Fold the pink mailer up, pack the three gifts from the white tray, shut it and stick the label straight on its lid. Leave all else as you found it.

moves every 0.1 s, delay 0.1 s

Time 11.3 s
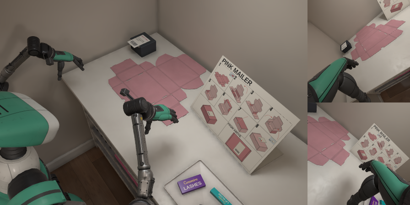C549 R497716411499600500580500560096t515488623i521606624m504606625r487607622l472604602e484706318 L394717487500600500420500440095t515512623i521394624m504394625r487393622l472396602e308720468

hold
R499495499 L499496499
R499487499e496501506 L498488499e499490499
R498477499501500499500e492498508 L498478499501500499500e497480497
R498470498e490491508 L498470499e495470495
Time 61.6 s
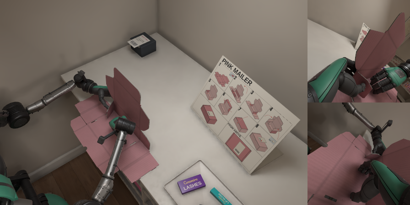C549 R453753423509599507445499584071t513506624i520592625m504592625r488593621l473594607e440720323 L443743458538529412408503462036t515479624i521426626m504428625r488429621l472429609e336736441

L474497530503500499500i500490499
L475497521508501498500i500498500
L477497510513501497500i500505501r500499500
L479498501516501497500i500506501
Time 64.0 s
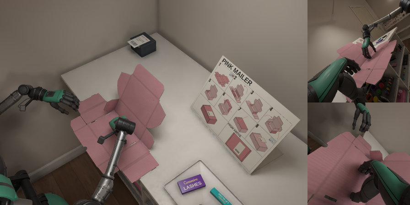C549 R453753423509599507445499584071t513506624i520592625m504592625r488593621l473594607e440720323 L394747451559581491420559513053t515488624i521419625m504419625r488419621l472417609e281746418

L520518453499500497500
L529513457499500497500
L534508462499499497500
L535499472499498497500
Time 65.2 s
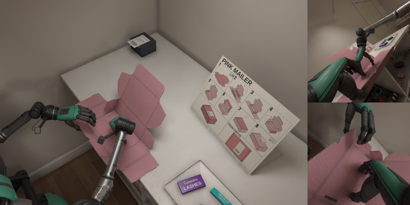C549 R453753423509599507446499584071t513506624i520592625m504592625r488593621l473594607e440720323 L421739427560580500420560500060t516494624i521419625m504419625r488419621l472417609e301753409

L528500522500490506500t498486499e530496522
L523506518500493505500t498486499e522495520
L518509514500495504500t499487499e515496515
L513510511500497503500t498488499e510498508
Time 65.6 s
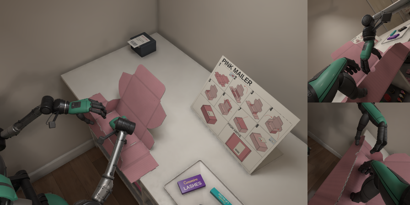C549 R453753423509599507446499584071t513506624i519592625m504592625r488593621l473594607e440720323 L432739435552585507416552488054t516489625i521419625m504419625r488419621l472417609e314752420

L509509508500499502500e506499503
L506507505
L504506504500500501500
Lt498494499
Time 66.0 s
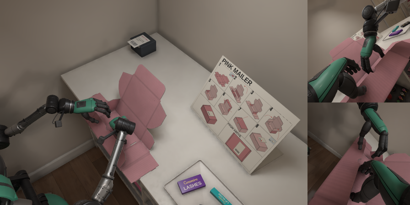C549 R453753423509599507446499584071t513506624i519592625m504592625r488593621l473594607e440720323 L434740437550586508415550487049t516484624i521419625m504419625r488419621l472417609e316751421

Lt498495499
Lt497496500
Lt497497500
Lt497497500
Lt497498500
hold
L500503502500501499500t497499500
L497501499500502498500
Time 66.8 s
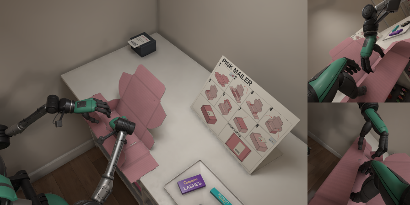C549 R453753423509599507446499584071t513506624i519592625m504592625r488593621l473594607e440720323 L434740437549587508414550487050t516485624i521419625m504419625r488419621l472417609e317751421

L492497495500505495500t497500500
L486493492501507493500t497501500
L481494489501509492500t499502500
L478496486500511491500t499503500
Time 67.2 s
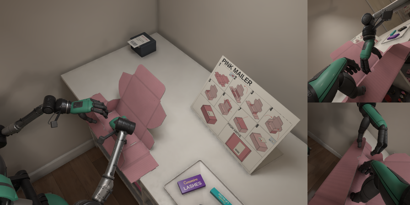C549 R453753423509599507446499584071t513506624i519592625m504592625r488593621l473594607e440720323 L431738434555583505417555492049t514484624i521419625m504419625r488419621l472417609e311751421

L478500486500511490500
L480503487499510490500t500502500
L485504491499507493500t501502500
L490503494499505495500t502501500
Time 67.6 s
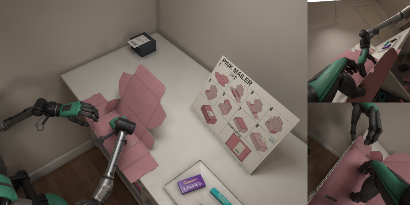C549 R453753423509599507446499584071t513506624i519592625m504592625r488593621l473594607e440720323 L422737428566575497425566503052t513486624i521419625m504419625r488419621l472417609e295748424

hold
L500502500
hold
hold
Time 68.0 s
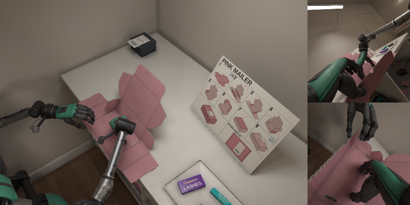C549 R453753423509599507446499584071t513506624i519592625m504592625r488593621l473594607e440720323 L420737427569572494428570506053t515487624i521419625m504419625r488419621l472417609e290746427

hold
hold
hold
L503502501
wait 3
R501510498 L501497500500500503500
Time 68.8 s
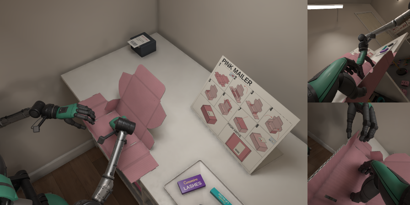C549 R453753423509599507446499584071t513506624i519592625m504592625r488593621l473594607e440720323 L420738427569572494428570506053t515487624i521419625m504419625r488419621l472417609e290746427

R502504498 L502492499501500506500t500498500i500501500m500502500r500502500l500501500
R502492498499501500500 L502484498501500511500t501495500i500503500m500501500
R502478498499502500500 L502479497501500515500t500498500i500502500m500502500
R501462500t501498500i501500500m500501500 L502478499502502516500t500496500i500502500l500501500e538497520
